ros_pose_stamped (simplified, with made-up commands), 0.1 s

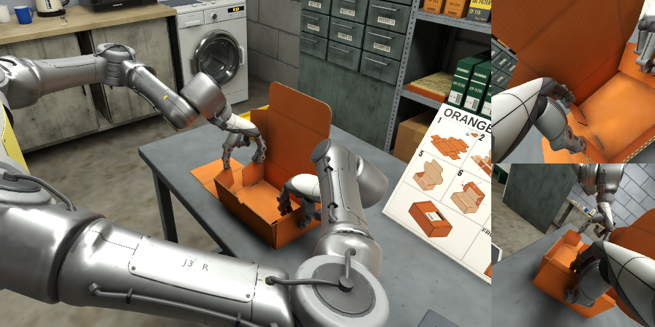R 610 -141 60, -2 22 -97, -8 97 23, 30, tips 14 26 134, 25 73 136, 7 72 136, -11 44 70. L 610 75 96, -8 0 -100, -100 4 8, 74, tips 11 -5 134, 26 -97 135, 7 -92 134, -11 -43 71. Base. Camera 155 -675 667, 44 71 -55, 84 -54 -3
right_pose: {position: {x: 0.6102, y: -0.1407, z: 0.0597}, orientation: {x: 0.041, y: -0.993, z: -0.113, w: 0.005}}
right_gripper: {position: 0.0304}
right_thumb: {thumb_x: 0.0145, thumb_y: 0.0259, thumb_z: 0.1342}
right_index: {index_x: 0.0253, index_y: 0.0729, index_z: 0.1360}
right_middle: {middle_x: 0.0069, middle_y: 0.0721, middle_z: 0.1356}
right_ring: {ring_x: -0.0108, ring_y: 0.0438, ring_z: 0.0703}
left_pose: {position: {x: 0.6101, y: 0.0750, z: 0.0957}, orientation: {x: 0.691, y: -0.722, z: -0.029, w: 0.028}}
left_gripper: {position: 0.0736}
left_thumb: {thumb_x: 0.0111, thumb_y: -0.0048, thumb_z: 0.1338}
left_index: {index_x: 0.0260, index_y: -0.0972, index_z: 0.1353}
left_middle: {middle_x: 0.0067, middle_y: -0.0921, middle_z: 0.1340}
left_ring: {ring_x: -0.0109, ring_y: -0.0433, ring_z: 0.0714}
base: {forward: 0.0000, left: 0.0000, turn_left: 0.000}

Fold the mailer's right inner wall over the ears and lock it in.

right_pose: {position: {x: 0.6111, y: -0.1406, z: 0.0589}, orientation: {x: 0.041, y: -0.993, z: -0.113, w: 0.006}}
right_gripper: {position: 0.0282}
right_thumb: {thumb_x: 0.0137, thumb_y: 0.0278, thumb_z: 0.1336}
right_index: {index_x: 0.0253, index_y: 0.0726, index_z: 0.1359}
right_middle: {middle_x: 0.0068, middle_y: 0.0705, middle_z: 0.1349}
right_ring: {ring_x: -0.0108, ring_y: 0.0438, ring_z: 0.0704}
left_pose: {position: {x: 0.6083, y: 0.0743, z: 0.0928}, orientation: {x: 0.701, y: -0.707, z: -0.065, w: 0.066}}
left_gripper: {position: 0.1004}
left_thumb: {thumb_x: 0.0091, thumb_y: 0.0042, thumb_z: 0.1338}
left_index: {index_x: 0.0260, index_y: -0.1062, index_z: 0.1353}
left_middle: {middle_x: 0.0067, middle_y: -0.1221, middle_z: 0.1340}
left_ring: {ring_x: -0.0109, ring_y: -0.0433, ring_z: 0.0715}
base: {forward: 0.0000, left: -0.0001, turn_left: 0.000}
